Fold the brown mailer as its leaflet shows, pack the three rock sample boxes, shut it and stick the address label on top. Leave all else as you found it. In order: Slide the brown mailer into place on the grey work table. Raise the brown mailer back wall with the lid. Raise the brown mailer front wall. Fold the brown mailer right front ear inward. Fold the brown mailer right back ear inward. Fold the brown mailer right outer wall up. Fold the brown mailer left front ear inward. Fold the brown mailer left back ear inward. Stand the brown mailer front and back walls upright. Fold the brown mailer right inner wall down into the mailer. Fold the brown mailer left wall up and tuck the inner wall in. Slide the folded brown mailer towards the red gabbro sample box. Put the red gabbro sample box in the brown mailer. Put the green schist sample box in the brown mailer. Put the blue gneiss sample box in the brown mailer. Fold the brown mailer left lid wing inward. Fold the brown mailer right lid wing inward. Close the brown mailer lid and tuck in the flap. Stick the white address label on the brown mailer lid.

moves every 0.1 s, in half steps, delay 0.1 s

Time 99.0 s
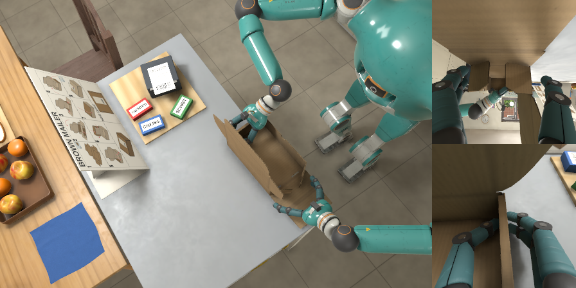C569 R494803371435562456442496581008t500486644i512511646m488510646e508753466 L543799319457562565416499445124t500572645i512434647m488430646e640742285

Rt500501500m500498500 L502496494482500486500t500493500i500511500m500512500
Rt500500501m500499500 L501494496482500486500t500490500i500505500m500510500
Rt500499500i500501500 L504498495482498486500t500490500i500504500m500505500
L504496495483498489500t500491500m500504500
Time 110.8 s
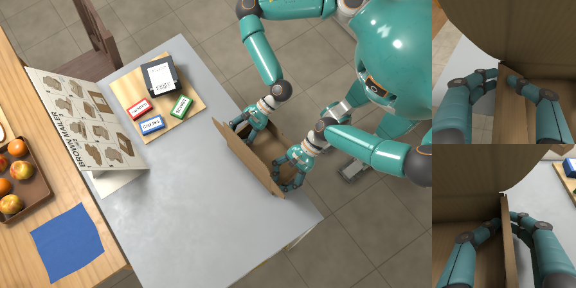C569 R494803369434558453439495579008t500487646i512512647m488512647e508754466 L529794328444566451435501576014t500514641i512483643m488482644e602710314

L500528496494500493500t500503502i500501500m500501500
L500522494497500492500t500504501i500499500m500498500
Rm500498499 L500518494502498490500t500504501i500498501m500496501
L503514493504498489500t500504501i500497501m500497501
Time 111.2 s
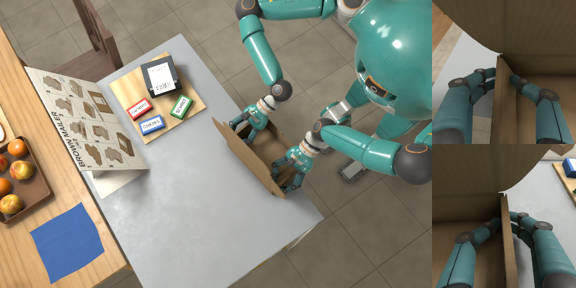C569 R494803369434558453439495579008t500487646i512512647m488512647e508754466 L529799328445566448436507577019t500518643i512481645m488482645e599712316

L504512491506498490500t500499500i500500501m500501500
L502510490506498490500t500490497i500507498m500508498
L501510492505498493500t500481493i500514495m500514495
Lt500480492i500513495m500513495
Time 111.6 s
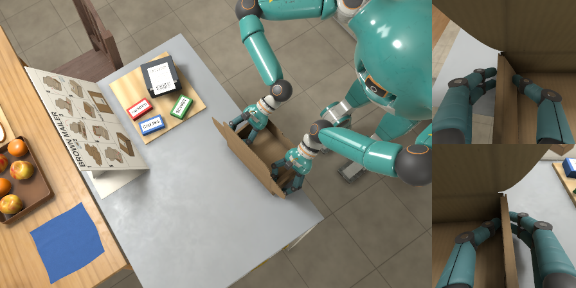C569 R494803369434558453439495579008t500487646i512512647m488512646e508754466 L529800327450571450436509577023t500521644i512481646m488482645e599712315

Rt500500499m500499500 Lt500480492i500513495m500511496
R498502499500500500500 L498502499500500500500
hold
L499502497i500514495m500512496
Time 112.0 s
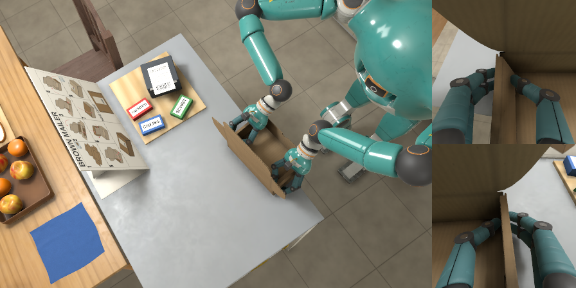C569 R494803370436562455439495579008t500486645i512512647m488512646e508753466 L529800327450572451437509577016t500518643i512484645m488485644e600712315

hold
Rt500501500m500500501
R498504499m500501500 L501504498
R499516504494498509500i500499499 L502508494505498498500
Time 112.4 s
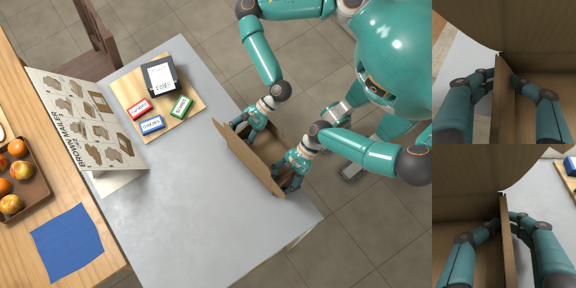C569 R494803369435560454439495579008t500486645i512511646m488512647e508754466 L529800327450572451436509577016t500517643i512483645m488485645e600712315

R499528508490498513500 L506512490508498497500
R498534510t500501500 L506514490509498499500
R498536510495500507500 L504514489510498502500
Ri500498500 L504516491509498504500
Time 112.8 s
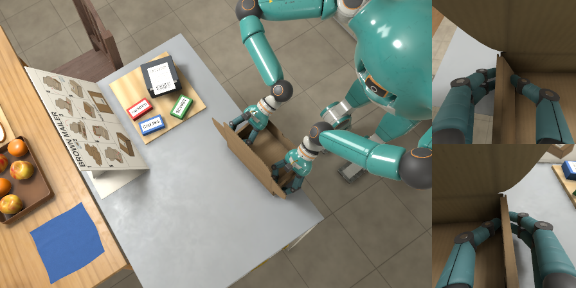C569 R494802369433557452439495579008t500487645i512512646m488512647e508755466 L529800327450573454436505577016t500518644i512485645m488486644e601712313

R496534509 L504516491507498503500
L504516491507500503500i500511496
L504516491509500504500
L504516491511498504500
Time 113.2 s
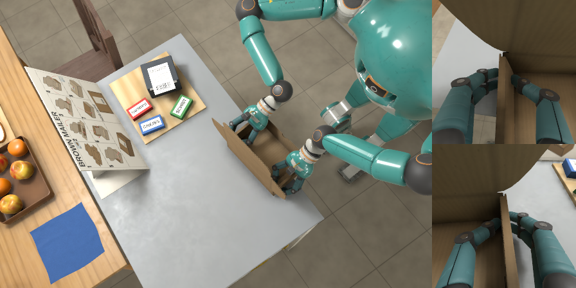C569 R494803369433558453439495579008t500487646i512512647m488512646e508755466 L529800326447574458436498577015t500518644i512486644m488486644e604713309

L503514493510498506500
L503514493510498506500t500480491i500509497
Ri500499500 L503512493512498507500
L503512493512498507500
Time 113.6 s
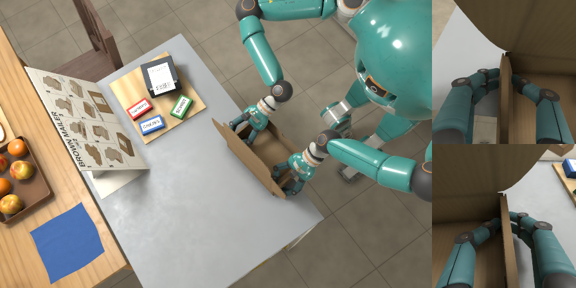C569 R494803369433558453439495579008t500487646i512512647m488512646e508755466 L530801326443573464437489577015t500519644i512487644m488486644e608715306

L503510493512498507500t500479491i500507498e517508485
L502510494509498504500
hold
hold
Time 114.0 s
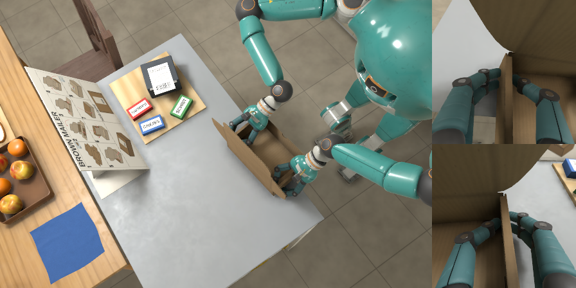C569 R494803369433558453439495579008t500487646i512512647m488512646e508755466 L530801326439573469438480575015t500519644i512488643m488486644e611716303

Ri500499499 L502508494505498504500
L502506494510496508500
L502504494512496509500t500478490i500505499
L502502494512496509500
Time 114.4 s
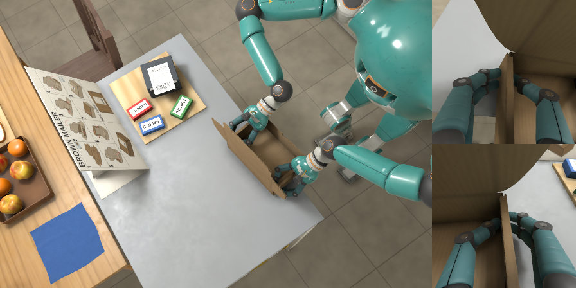C569 R494803369433558453439495579008t500487646i512512646m488512646e508755466 L530801326437572470438476575015t500520644i512489643m488486644e612717301

L501500496513498512500
L500498496511498511500t500479490i500505499m500513496
L498500495508498507500i500506499m500514496
L497500497t500482491m500515495
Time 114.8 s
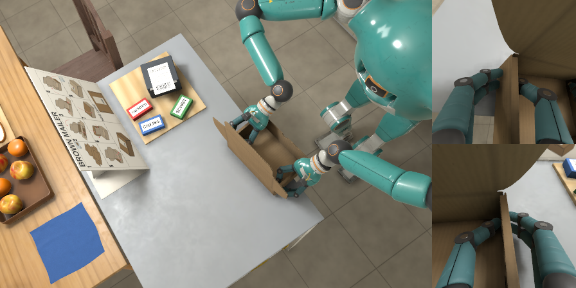C569 R494803369434558453439495579008t500487646i512512646m488512646e508755466 L531800326432569475439466572007t500514643i512491643m488487644e616720298

hold
hold
L496502499491498496500
Ri500499500 L497504501482498491500
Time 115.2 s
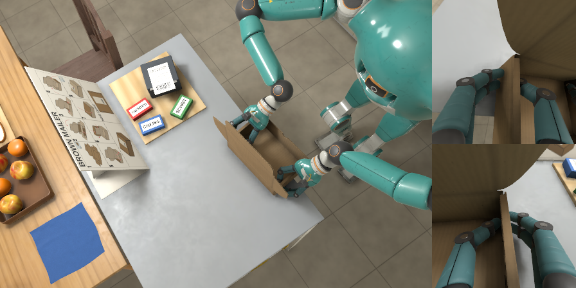C569 R494803369434558453439495579008t500487646i512512646m488513646e508754466 L531800325432569475439465571006t500513643i512493643m488488644e617720297

L497504501478498489500e465482529
L498506499478498489500t500481491i500505498m500514495
L498508499480498490500
L500508500480498490500
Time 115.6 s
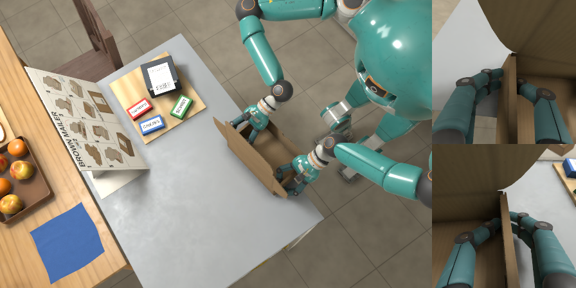C569 R494803369434558453439495579008t500487646i512512646m488513646e508755466 L531800326437569464436481575004t500512643i512492644m488490644e610717303

L501510498482498491500
L501512498483500493500i500508497
L501514498485500494500
L501516498486500497500
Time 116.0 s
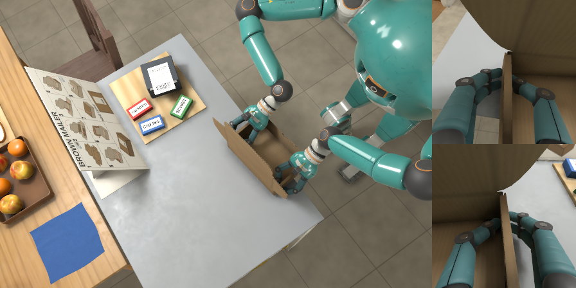C569 R494803369434558453439495579008t500487646i512512646m488513646e508755466 L531801326441566454435495576004t500512643i512491644m488491644e604716308

L501518498486500497500
L501520498487500495500e474508522
Rt500501499 L501522496487498495500i500510496m500511496e474508522
L501524496487500495500e477508519
